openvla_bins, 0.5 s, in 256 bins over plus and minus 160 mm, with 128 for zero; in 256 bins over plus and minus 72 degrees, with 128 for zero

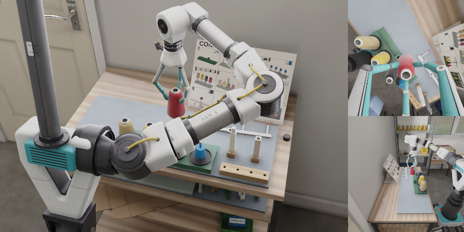R 5 -70 1396, 4 73 68, 98 -15 10, 43, tips 0 -28 199, 23 14 199, -25 15 199. Base. Camera 1103, -4 -74 -68

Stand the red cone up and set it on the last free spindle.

173 165 63 128 128 128 41 128 128 128 128 128 128 128 128 128 128 128 128
